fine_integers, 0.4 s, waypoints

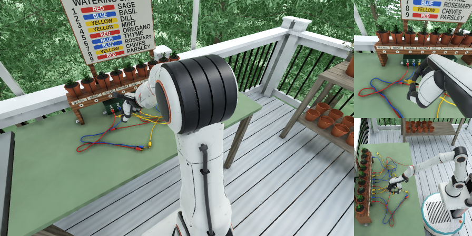R 679 14 134, 18 47 -86, 94 -35 0, 0, tips 24 52 154, 26 79 156, 9 65 88, -14 61 79, -32 60 71. Base. Head -33 44. Camera 10 112 721, 61 -39 -69, -54 -84 0
67923,1353,13441,-22820,-15747,-6202,0,2440,5154,15391,2594,7890,15640,937,6480,8752,-1428,6150,7858,-3159,6000,7122,0,0,0,-5712,7664

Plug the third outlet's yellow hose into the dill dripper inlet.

68342,607,10593,-23400,-16055,-5414,0,2740,6635,14649,2892,6416,14804,936,6433,8795,-1470,6138,7862,-3059,6000,7222,4,-4,-2,-5712,7672
